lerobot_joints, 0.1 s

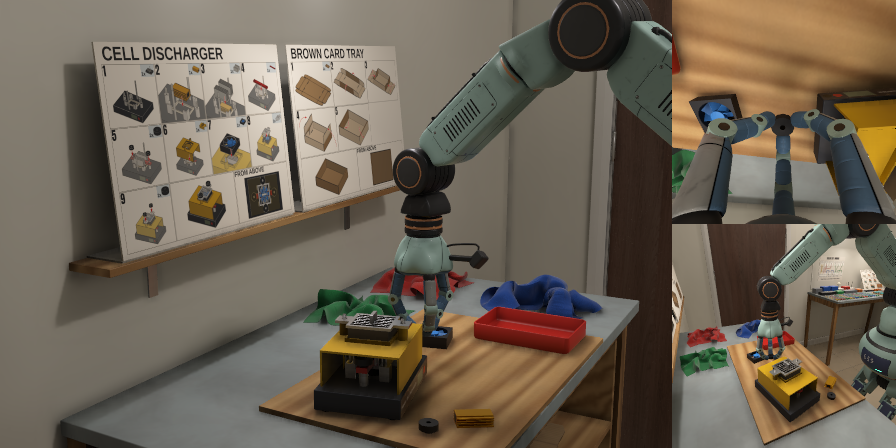R joints 11 36 88 3 49 -83, 529 -107 74, -1 1 -100, 35 94 1, 20, tips 0 -20 146, 16 8 146, -15 8 146. Torso joints 262. Base. Camera -24 1043 495, 52 -83 -20, -85 -53 -1
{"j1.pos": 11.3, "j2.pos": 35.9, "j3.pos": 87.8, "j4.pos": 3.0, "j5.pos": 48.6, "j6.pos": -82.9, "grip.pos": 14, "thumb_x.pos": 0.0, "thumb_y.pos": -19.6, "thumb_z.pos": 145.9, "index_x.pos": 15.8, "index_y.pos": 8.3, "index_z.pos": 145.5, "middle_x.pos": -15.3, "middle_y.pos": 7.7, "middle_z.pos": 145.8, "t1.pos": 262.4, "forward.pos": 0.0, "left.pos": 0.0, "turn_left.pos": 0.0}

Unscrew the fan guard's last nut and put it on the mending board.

{"j1.pos": 12.3, "j2.pos": 38.8, "j3.pos": 88.9, "j4.pos": 2.7, "j5.pos": 44.4, "j6.pos": -71.5, "grip.pos": 4, "thumb_x.pos": 0.0, "thumb_y.pos": -8.2, "thumb_z.pos": 140.8, "index_x.pos": 2.3, "index_y.pos": 1.0, "index_z.pos": 138.0, "middle_x.pos": -1.8, "middle_y.pos": -0.5, "middle_z.pos": 138.0, "t1.pos": 262.4, "forward.pos": 0.0, "left.pos": 0.0, "turn_left.pos": 0.0}
